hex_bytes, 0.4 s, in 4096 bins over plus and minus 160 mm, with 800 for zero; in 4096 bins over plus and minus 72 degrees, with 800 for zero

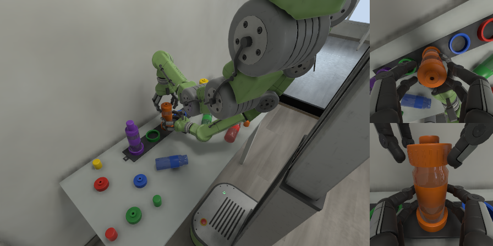R -84 683 761, -75 19 63, 64 0 77, 49, tips 18 -33 146, 18 33 146, -18 33 146, -18 -33 146. L -87 600 762, 1 100 -1, 91 0 41, 61, tips 18 39 146, 18 -38 146, -18 -38 146, -18 38 147. Base. Camera 1507, 2 69 73, 100 -2 0

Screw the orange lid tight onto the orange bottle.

800800800800800800B928008008008008008008008008008008008007F78038037FC7FF2DE8568008008008008008008008008008007F07F9800800800
